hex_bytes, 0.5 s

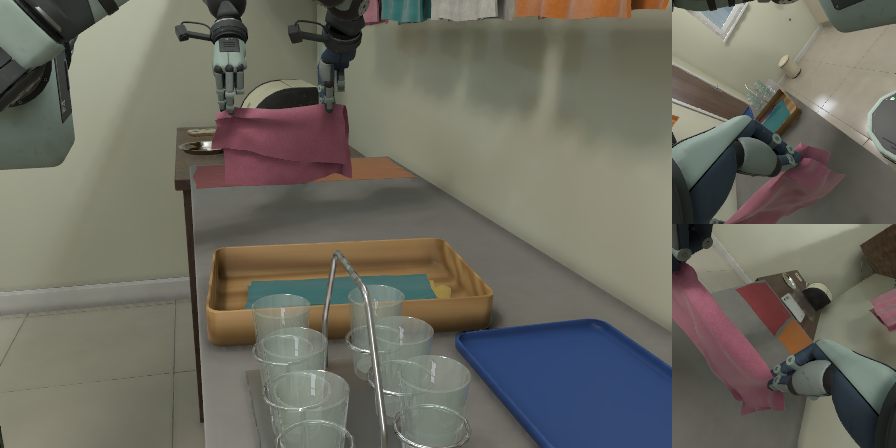R -12 130 1136, 1 100 0, -19 0 98, 0, tips 14 35 106, 21 42 105, 6 41 107, -8 36 47. L -189 129 1107, 1 100 0, -18 0 98, 0, tips 11 -34 105, 18 -35 103, 5 -41 107, -9 -37 47. Base. Camera 342, 0 29 96, 100 0 0

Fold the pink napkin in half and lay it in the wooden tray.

7FA8FE9A98038037E6FFF8008008008008008008008008008008008008008E19BB8028057E1FFF800800800800800800800800800800800800800800800
